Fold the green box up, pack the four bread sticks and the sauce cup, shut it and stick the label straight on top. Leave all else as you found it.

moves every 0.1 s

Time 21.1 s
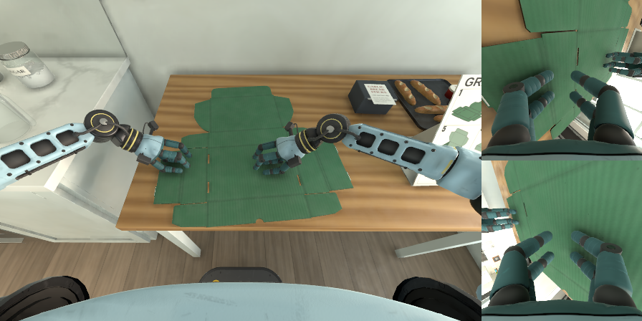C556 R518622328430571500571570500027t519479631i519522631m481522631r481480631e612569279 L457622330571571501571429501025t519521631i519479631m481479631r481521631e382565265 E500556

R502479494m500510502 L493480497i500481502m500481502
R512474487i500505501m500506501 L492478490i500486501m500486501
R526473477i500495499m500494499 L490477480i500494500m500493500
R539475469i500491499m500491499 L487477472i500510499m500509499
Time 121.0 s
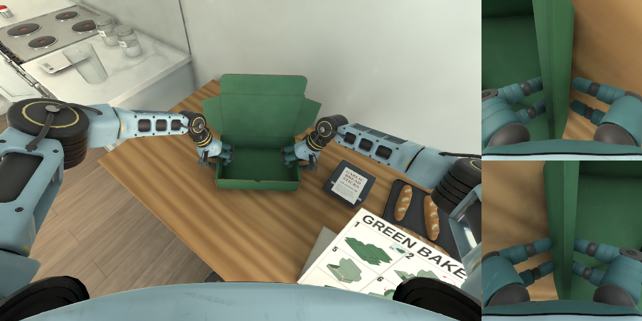C556 R550653347471596501404471504020t519482608i519518608m481517607r481482608e604575284 L483653350529596499404529504027t519520609i519476610m481476609r481520608e425558301 E500556

R503458499499500477500 L495458499501500523500r500500501e520465507
R503454499499500479500m500501501r500499501 L494454499501500522500
R503456499499500483500r500499501 L495456499501500517500
R501462499499500488500r500499501 L497462499501500512500
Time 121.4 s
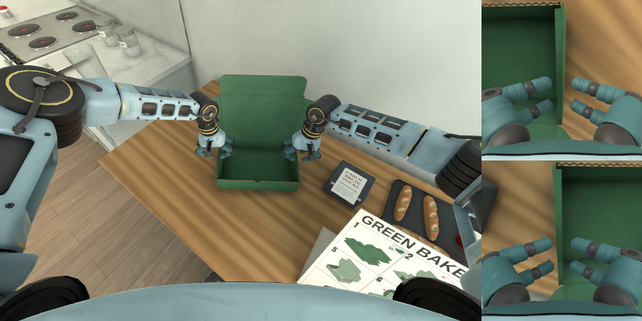C556 R552640347494600500400494504022t519481609i519519609m481519609r481481608e602568288 L481640350507600500400506504024t519520609i519480609m481480609r481520609e430547303 E500556

R501475499 L498475499500500507500
R500486499500500496500m500501500 L499486499
hold
R499498499500500499500
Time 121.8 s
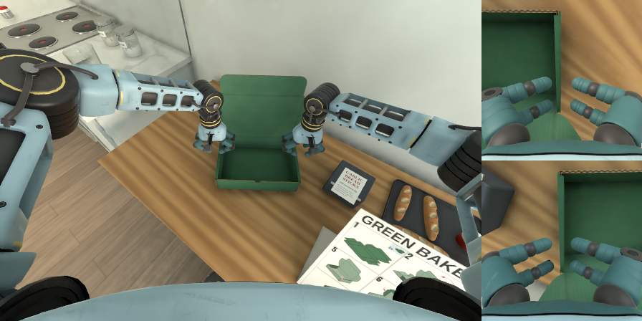C556 R552634347500600500400500504022t519481609i519519609m481519609r481481609e601565290 L481634350500600500400500504023t519520609i519480609m481480609r481520609e431543303 E500556

hold
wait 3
R499499498 L499499498
hold
hold
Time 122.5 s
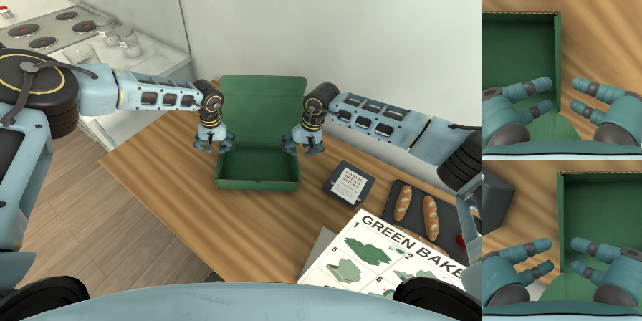C556 R552634347500600500400500504022t519481609i519519609m481520609r481481609e601565290 L481634350500600500400500504023t519520609i519480609m481480609r481520609e431543302 E500556

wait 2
L499499499500502499500
L499498499499505498500
L499496499498511495500
L498493499497518492500
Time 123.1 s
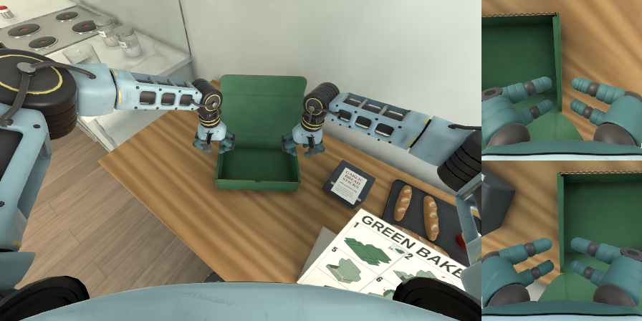C556 R552634347500600500400500504022t519481609i519519609m481520609r481481609e601565290 L481633350502600499400502509023t519520609i519480609m481480609r481520609e430543302 E500556

L496490501497525488500e481514497
L494486502497531485500e477516495
L489483505499536481500e471519492
L483479507502540478500e468520491
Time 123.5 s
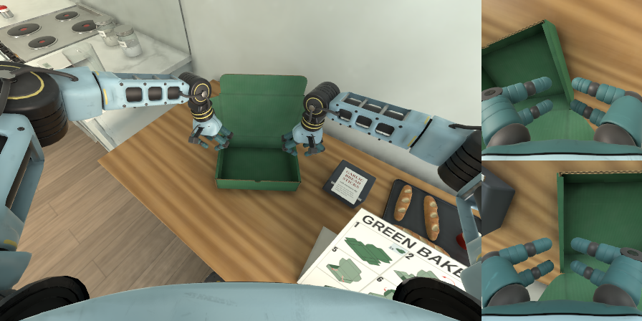C556 R552633347500600500400500504022t519481609i519519609m481520609r481481609e601565290 L480629351516599493409517538023t519520609i519480609m481480609r481520609e423546301 E500556

L476476509507543476500e466520488
Re498497502 L469474510511544475500e464520485
L463473511516544475500e464520481
L457473511520542475500e466518481
